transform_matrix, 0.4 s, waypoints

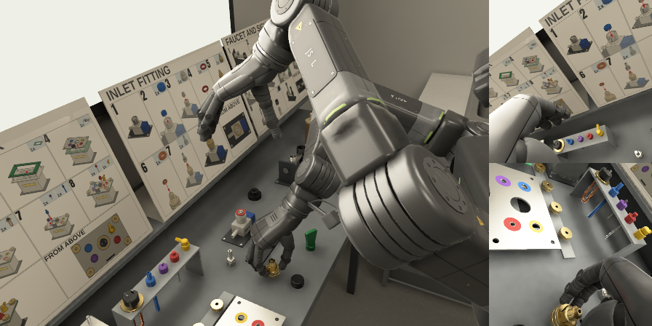R 458 57 27, 0 0 -100, 88 48 0, 24, tips 16 27 124, 24 67 125, 7 66 126, -10 40 62, -21 40 55. L 500 67 350, 0 0 -100, -100 0 0, 96, tips 15 12 123, 21 -106 124, 4 -106 125, -13 -107 122, -28 -104 102. Base. Camera 340 647 638, 23 -83 -51, -97 -23 -6
right matrix: -0.480 0.877 -0.002 0.458 0.877 0.480 -0.005 0.057 -0.004 -0.004 -1.000 0.027; gripper: 0.024; thumb: 0.016 0.027 0.124; index: 0.024 0.067 0.125; middle: 0.007 0.066 0.126; ring: -0.010 0.040 0.062; little: -0.021 0.040 0.055
left matrix: 0.001 -1.000 -0.003 0.500 -1.000 -0.001 -0.001 0.067 0.001 0.003 -1.000 0.350; gripper: 0.096; thumb: 0.015 0.012 0.123; index: 0.021 -0.106 0.124; middle: 0.004 -0.106 0.125; ring: -0.013 -0.107 0.122; little: -0.028 -0.104 0.102
base: 0.000 0.000 0.000

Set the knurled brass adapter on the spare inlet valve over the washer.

right matrix: -0.550 0.835 -0.002 0.493 0.835 0.550 -0.007 0.011 -0.004 -0.006 -1.000 0.064; gripper: 0.009; thumb: 0.016 0.041 0.121; index: 0.023 0.060 0.123; middle: 0.006 0.058 0.123; ring: -0.010 0.040 0.059; little: -0.021 0.041 0.052
left matrix: 0.001 -1.000 -0.003 0.500 -1.000 -0.001 0.001 0.067 -0.001 0.003 -1.000 0.350
